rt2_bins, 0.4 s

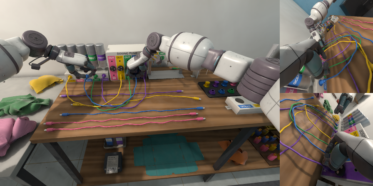R 950 -38 836, 28 -4 -96, 4 100 -2, 0, tips 27 47 133, 28 68 136, 8 55 84. L 876 221 895, 27 -21 -94, -6 97 -23, 4, tips 24 -40 133, 27 -76 135, 9 -54 92. Base. Head -5 38. Camera 259 -7 1249, 78 -6 -62, -8 -100 0

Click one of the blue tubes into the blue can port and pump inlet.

0 122 130 127 128 128 128 255 128 123 130 127 133 130 129 128 129 128 128 128 128 128 128 245 128 128 128 128 128 128 128 128 128 128 128 128 128 128
